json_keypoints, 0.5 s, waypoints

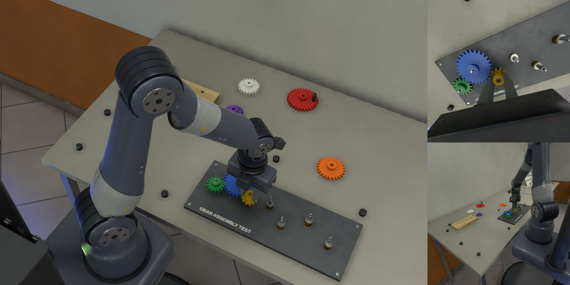R 342 -210 71, 1 -1 -100, -7 -100 1, 23. Base. Camera -330 -480 1177, 54 30 -78, 49 -87 0
{"arm": {"points": [341.1, -209.2, 190.9, 343.3, -188.6, 70.8, 340.1, -231.3, 71.1]}, "base": [0.0, 0.0, 0.000]}

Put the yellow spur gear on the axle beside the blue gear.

{"arm": {"points": [340.6, -209.8, 176.4, 342.1, -200.4, 56.4, 340.6, -220.6, 56.5]}, "base": [-0.1, 0.0, 0.000]}
